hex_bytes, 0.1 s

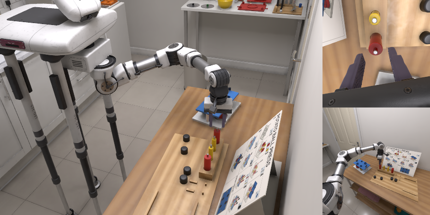R 188 821 1011, 1 100 0, -99 1 16, 41. Base. Camera 967, -3 58 81, 100 6 0

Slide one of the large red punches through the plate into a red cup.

7F87F68567F2805800A12800800800
